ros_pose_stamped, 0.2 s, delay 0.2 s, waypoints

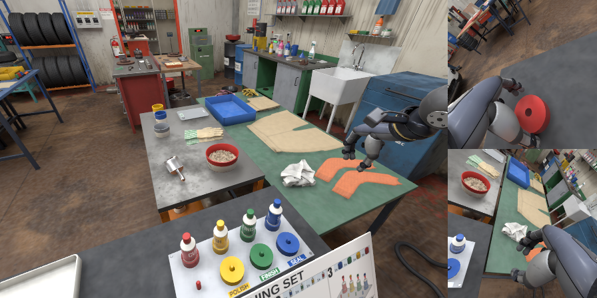R 537 -343 1221, 1 0 -100, 100 4 1, 32, tips 15 23 124, 24 71 126, 6 71 125, -10 41 66, -22 40 60. L 134 872 893, 0 0 -100, -66 -75 0, 88, tips 15 5 124, 24 -98 125, 6 -98 125, -10 -40 66, -22 -39 60. Base. Head 0 35. Camera 138 0 1540, 82 0 -57, 0 -100 0
right_pose: {position: {x: 0.5372, y: -0.3431, z: 1.2212}, orientation: {x: 0.692, y: 0.722, z: 0.004, w: 0.002}}
right_gripper: {position: 0.0324}
right_thumb: {thumb_x: 0.0154, thumb_y: 0.0233, thumb_z: 0.1244}
right_index: {index_x: 0.0238, index_y: 0.0707, index_z: 0.1255}
right_middle: {middle_x: 0.0063, middle_y: 0.0707, middle_z: 0.1249}
right_ring: {ring_x: -0.0098, ring_y: 0.0407, ring_z: 0.0656}
right_little: {little_x: -0.0216, little_y: 0.0395, little_z: 0.0595}
left_pose: {position: {x: 0.1343, y: 0.8719, z: 0.8931}, orientation: {x: 0.935, y: -0.355, z: 0.001, w: 0.001}}
left_gripper: {position: 0.0882}
left_thumb: {thumb_x: 0.0151, thumb_y: 0.0049, thumb_z: 0.1243}
left_index: {index_x: 0.0242, index_y: -0.0982, index_z: 0.1253}
left_middle: {middle_x: 0.0064, middle_y: -0.0983, middle_z: 0.1254}
left_ring: {ring_x: -0.0100, ring_y: -0.0403, ring_z: 0.0658}
left_little: {little_x: -0.0215, little_y: -0.0388, little_z: 0.0595}
base: {forward: 0.0000, left: 0.0000, turn_left: 0.000}
head: {pan: -0.001, tilt: 0.612}

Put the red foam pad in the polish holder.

right_pose: {position: {x: 0.5372, y: -0.3433, z: 1.2207}, orientation: {x: 0.689, y: 0.725, z: 0.003, w: 0.002}}
right_gripper: {position: 0.0319}
right_thumb: {thumb_x: 0.0155, thumb_y: 0.0240, thumb_z: 0.1245}
right_index: {index_x: 0.0237, index_y: 0.0707, index_z: 0.1255}
right_little: {little_x: -0.0216, little_y: 0.0396, little_z: 0.0593}
left_pose: {position: {x: 0.1343, y: 0.8719, z: 0.8821}, orientation: {x: 0.935, y: -0.354, z: 0.000, w: 0.001}}
left_gripper: {position: 0.0880}
left_thumb: {thumb_x: 0.0151, thumb_y: 0.0047, thumb_z: 0.1243}
left_index: {index_x: 0.0242, index_y: -0.0983, index_z: 0.1253}
left_middle: {middle_x: 0.0063, middle_y: -0.0982, middle_z: 0.1253}
left_ring: {ring_x: -0.0100, ring_y: -0.0404, ring_z: 0.0659}
left_little: {little_x: -0.0213, little_y: -0.0387, little_z: 0.0595}
head: {pan: 0.002, tilt: 0.613}
